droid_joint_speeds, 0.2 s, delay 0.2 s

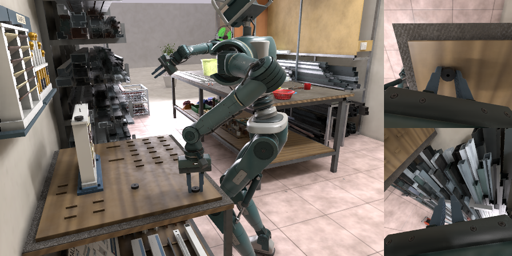R joints 100 36 -95 114 -136 69 -12, 557 -71 354, 80 17 -57, 56 11 82, 13. L joints 89 129 -134 119 -115 52 -62, 97 501 28, 0 0 -100, 88 48 0, 30. Torso joints 365. Base. Camera -245 1321 532, 37 -88 -30, -92 -38 -3

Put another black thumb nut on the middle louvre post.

[0.00, 0.01, 0.00, 0.00, 0.00, 0.00, 0.00, 0.88, -0.20, 0.14, 0.38, 0.20, 0.16, 0.18, -0.02, 0.78, 0.000, 0.000, 0.000, 0.00]
